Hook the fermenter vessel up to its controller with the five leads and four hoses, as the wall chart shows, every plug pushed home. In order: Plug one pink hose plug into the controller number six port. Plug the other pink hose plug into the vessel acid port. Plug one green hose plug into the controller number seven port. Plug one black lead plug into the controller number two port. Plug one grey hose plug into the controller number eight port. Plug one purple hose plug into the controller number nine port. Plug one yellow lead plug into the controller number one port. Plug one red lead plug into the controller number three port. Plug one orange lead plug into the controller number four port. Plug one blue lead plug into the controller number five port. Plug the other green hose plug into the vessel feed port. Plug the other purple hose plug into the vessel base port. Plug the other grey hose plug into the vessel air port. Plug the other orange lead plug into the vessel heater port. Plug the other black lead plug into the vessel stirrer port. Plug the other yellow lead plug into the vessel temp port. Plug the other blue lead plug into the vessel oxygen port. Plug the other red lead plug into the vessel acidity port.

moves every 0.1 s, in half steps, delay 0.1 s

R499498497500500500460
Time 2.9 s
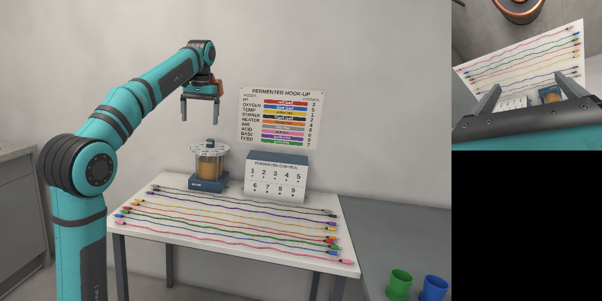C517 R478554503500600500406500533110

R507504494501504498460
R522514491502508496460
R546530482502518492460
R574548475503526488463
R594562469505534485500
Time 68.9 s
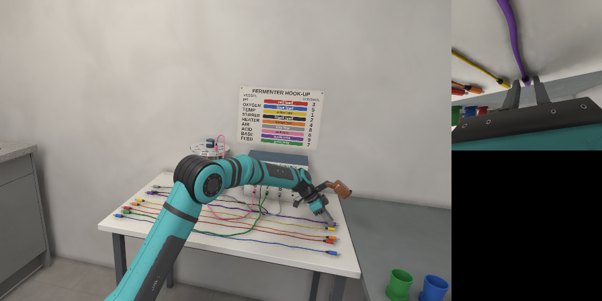C517 R619661519564574482526500596027

hold
hold
R498496499500500500473
hold
hold
hold
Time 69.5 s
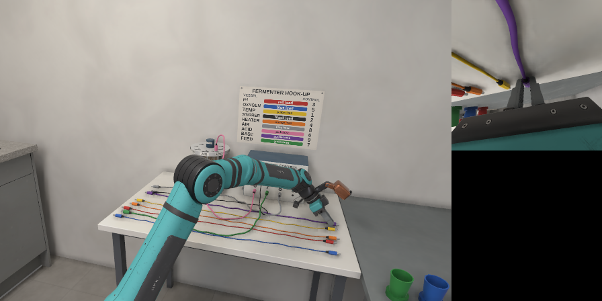C517 R620661519564574482526500596013

R496486498
R498468499
R497440501500498500500
R496410503501496503500
R494388508503490508500
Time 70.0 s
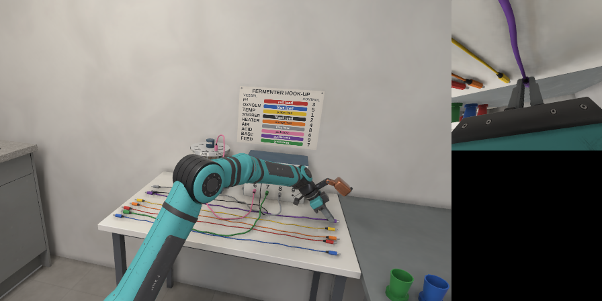C517 R619656520564575482526500597012

R493376514505482513500
R493386519508472520500
R492410523509464522500
R489436523512460521500
R488458525515458520500
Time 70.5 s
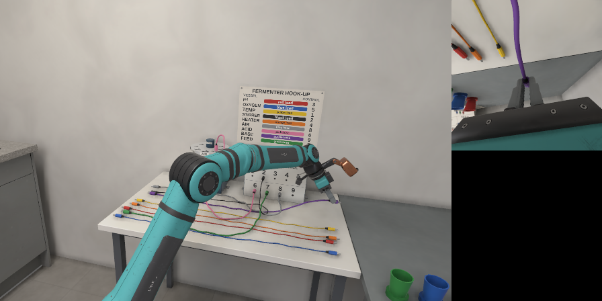C517 R618635523557582495510499599011

R486470524516458518500
R486476524517456519500
R484482524518456518500
R483486523519456516500
R479488521520456514500
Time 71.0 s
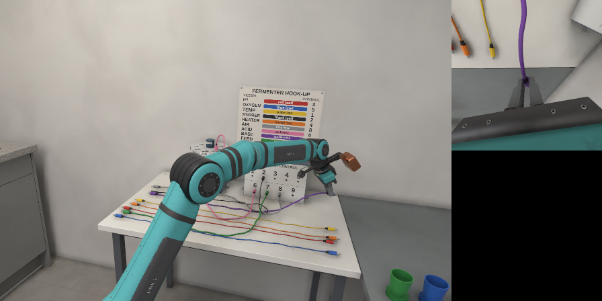C517 R616631528543588520481488597011

R476490522521456512500
R474494523521456512500
R472498522521458512500
R467504524522458510500
R462508524523458511500
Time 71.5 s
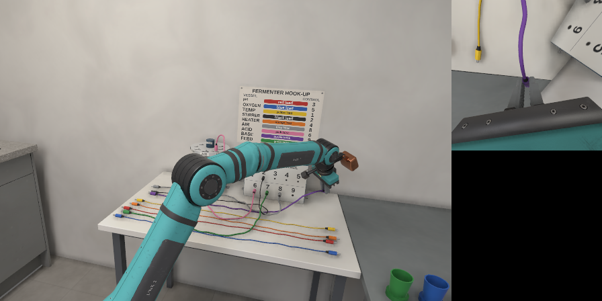C517 R612630533526587542455472585012

R458512522523458511500
R456516523526458510500
R451522523526458510500
R446528525526458510500
R441534525526458510500
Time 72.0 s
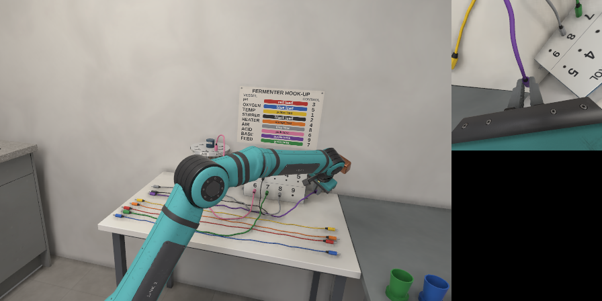C517 R603634538505579561435456562011

R437542525526460510500
R433550530529460509500
R429558537530462512500
R435562553528466511500
R445562569523472511500
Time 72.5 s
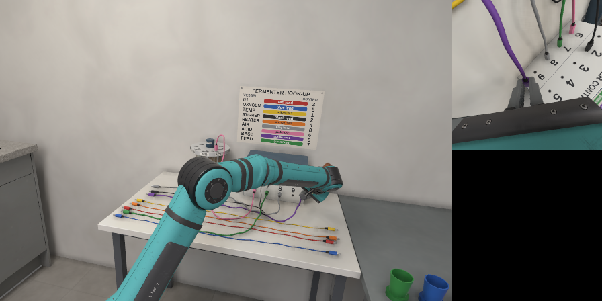C517 R590644545481566573425442533011

R463552573517480510500
R478536565510488507500
R492520545
hold
R498498508
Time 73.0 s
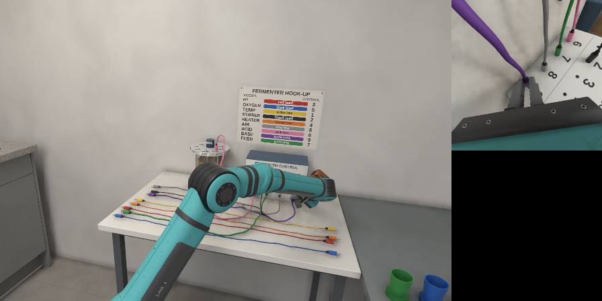C517 R585653557469557576425436518011

hold
hold
hold
R498498499
hold
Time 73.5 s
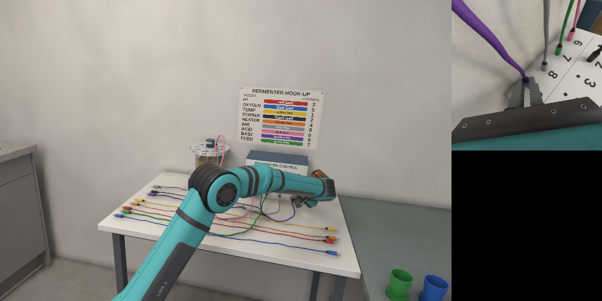C517 R585653558469557576425436518011

hold
hold
hold
R499496506
R500496513
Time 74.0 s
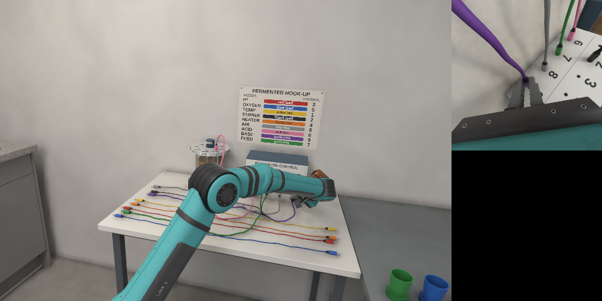C517 R585653558469557576425436518011

R501496521
R503496521
R503496521
R503496521
R501496521
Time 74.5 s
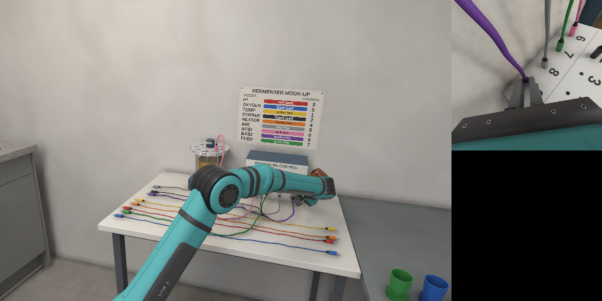C517 R586653562469557576425436518011

R502496523
R503498526502502501500
R504498529
hold
R503498521505504498500
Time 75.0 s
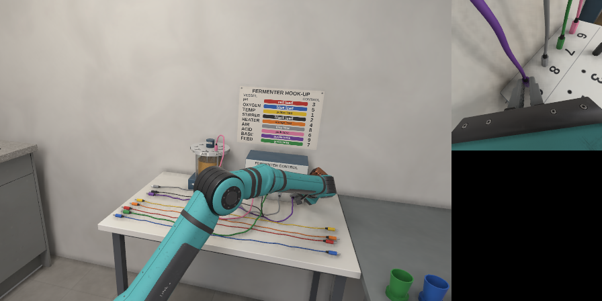C517 R587653564468558575426435518012

hold
hold
hold
R499496506504504497500
R497496496
R495496496
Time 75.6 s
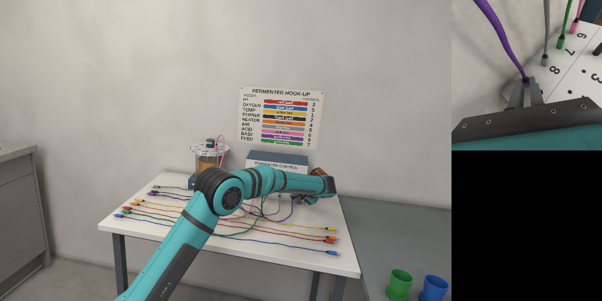C517 R587653564468558575426435518013

R495496496503502499500
hold
hold
hold
R496494498500500500512
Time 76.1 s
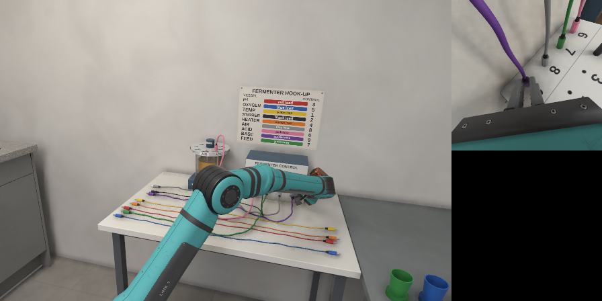C517 R587653564469557576425436518013

hold
hold
hold
R503490493
R511478485498502499500
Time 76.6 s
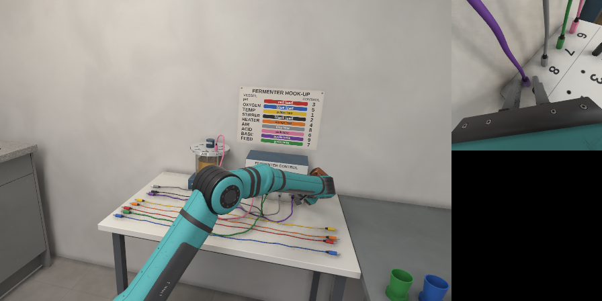C517 R586653564469557576426436518025

R523462471495506497500
R537448455486514496500
R543442447478524494500
R543446447473530492500
R538458452469536490500
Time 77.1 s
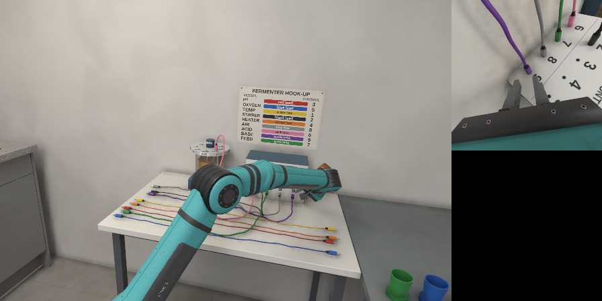C517 R593645557477564574426439529025

R534468456470538488500
R529474458472540489500
R526478459473540487500
R523480460473540487500
R523482460474542485500
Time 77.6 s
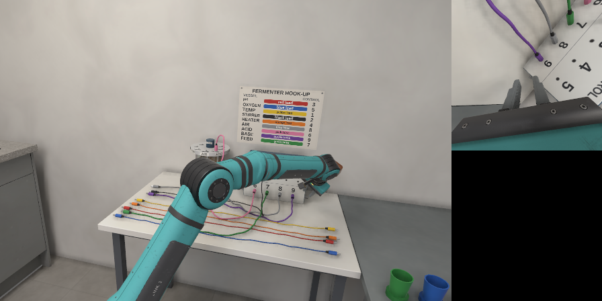C517 R599640548500578562435453559025

R522484457476542484500
R523484456479542483500
R522488453479542483500
R520490452480542482500
R520492449480542482500
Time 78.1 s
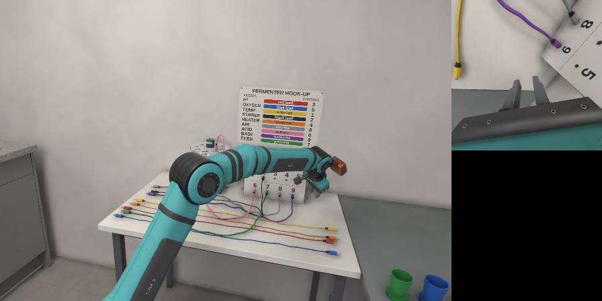C517 R605638540524586546452470582025

R520494449481542480500
R518496449481542480500
R519496447482542478500
R518498444483542479500
R516500443484542477500
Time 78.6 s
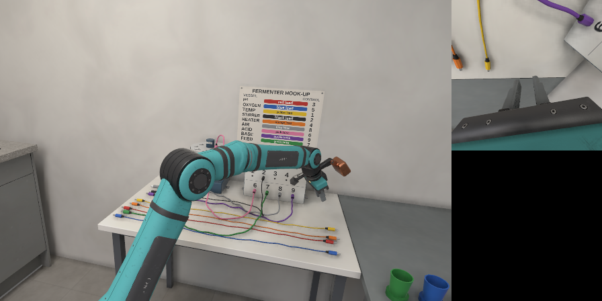C517 R609637529546586524476486596025

R516500443484542477500
R514502442485542475500
R515508441488542474500
R513514440489540473500
R511530443489536473500
